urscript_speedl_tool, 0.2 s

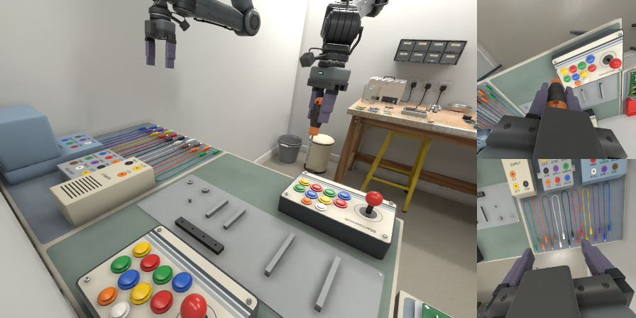R -262 75 798, -10 99 -14, -80 0 60, 94. L 223 171 573, -7 99 -10, 33 -7 -94, 33. Base. Camera 400, 2 48 88, 100 -4 0

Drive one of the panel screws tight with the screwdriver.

speedl(in_tool([0.000, 0.000, 0.000, 0.00, 0.00, 0.00]), a=5) # right
rq_move(0) # right
speedl(in_tool([-0.005, 0.014, 0.034, 0.22, 0.36, -0.74]), a=5) # left
rq_move(192) # left
set_base([0.000, 0.000, 0.00])
